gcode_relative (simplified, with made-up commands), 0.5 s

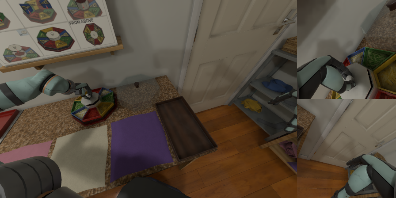R 480 -269 975, 0 0 -100, 100 0 0, 81, tips 13 -10 103, 18 89 104, 3 89 105. L 428 492 891, -1 1 -100, -94 -34 0, 12, tips 13 -26 104, 17 -50 105, 4 -51 105. Base. Head 20 36. Camera 201 31 1264, 60 28 -75, 33 -94 -8

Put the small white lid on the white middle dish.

T2 G91 G1 X0.8 Y-1.5 Z-1.0 A-0.3 B-0.6 C0.0 S0.0
